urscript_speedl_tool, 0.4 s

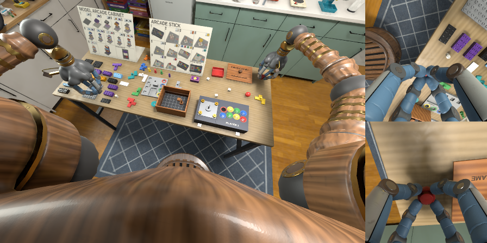R 592 670 666, 1 100 1, -42 0 91, 29, tips 0 -24 178, 24 -1 178, 0 25 178, -24 -1 178. L -460 532 420, 0 100 0, -89 0 45, 5, tips 0 12 178, 13 0 177, 0 -12 178, -11 0 178. Base. Camera 1521, 1 91 41, 100 -1 0

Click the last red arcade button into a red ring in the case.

speedl(in_tool([0.256, -0.073, -0.036, 0.01, 0.00, -0.06]), a=5) # right
rq_move(236) # right
set_thumb([0.000, 0.000, 0.000]) # right
set_index([0.000, 0.000, 0.000]) # right
set_middle([0.000, 0.000, 0.000]) # right
set_ring([0.000, 0.000, 0.000]) # right
speedl(in_tool([0.000, 0.000, 0.000, 0.00, 0.00, 0.00]), a=5) # left
rq_move(255) # left
set_thumb([0.000, 0.000, 0.000]) # left
set_index([0.000, 0.000, 0.000]) # left
set_middle([0.000, 0.000, 0.000]) # left
set_ring([0.000, 0.000, 0.000]) # left
set_base([0.000, 0.000, 0.000])
